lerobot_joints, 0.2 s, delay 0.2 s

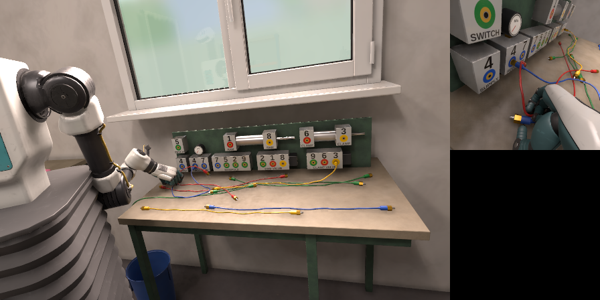R joints 15 0 77 -42 -82 117, 483 -356 1, 38 -11 -92, -28 -96 0, 14, tips 18 26 107, 17 68 108, 6 43 74, -10 40 66, -21 39 60. Torso joints 335. Base. Camera -686 -406 478, 94 -18 -29, -22 -96 -14
{"j1.pos": 14.7, "j2.pos": 0.1, "j3.pos": 77.2, "j4.pos": -42.4, "j5.pos": -81.8, "j6.pos": 117.2, "grip.pos": 15, "thumb_x.pos": 17.6, "thumb_y.pos": 26.4, "thumb_z.pos": 106.6, "index_x.pos": 17.4, "index_y.pos": 68.1, "index_z.pos": 107.6, "middle_x.pos": 5.7, "middle_y.pos": 43.3, "middle_z.pos": 74.1, "ring_x.pos": -10.1, "ring_y.pos": 40.3, "ring_z.pos": 65.7, "little_x.pos": -21.1, "little_y.pos": 39.3, "little_z.pos": 59.6, "t1.pos": 334.7, "forward.pos": 0.0, "left.pos": 0.0, "turn_left.pos": 0.0}

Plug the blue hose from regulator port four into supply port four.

{"j1.pos": 14.7, "j2.pos": 0.1, "j3.pos": 76.1, "j4.pos": -42.5, "j5.pos": -80.9, "j6.pos": 117.9, "grip.pos": 15, "thumb_x.pos": 17.4, "thumb_y.pos": 25.6, "thumb_z.pos": 106.0, "index_x.pos": 17.6, "index_y.pos": 67.8, "index_z.pos": 107.7, "middle_x.pos": 5.7, "middle_y.pos": 43.4, "middle_z.pos": 74.3, "ring_x.pos": -10.1, "ring_y.pos": 40.3, "ring_z.pos": 65.3, "little_x.pos": -20.8, "little_y.pos": 39.3, "little_z.pos": 59.7, "t1.pos": 334.8, "forward.pos": 0.0, "left.pos": -0.1, "turn_left.pos": 0.0}
